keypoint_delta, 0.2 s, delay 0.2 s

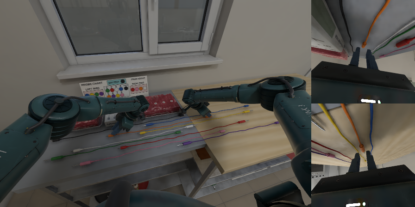R 309 472 490, 69 70 17, -25 1 97, 20. L -209 469 363, -69 70 -17, 24 0 -97, 20. Base. Head -14 39. Camera 509, 0 63 78, 100 0 0

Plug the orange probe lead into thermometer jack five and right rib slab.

R510516504498500502502500491 L489517495499499507502499495 B500500500
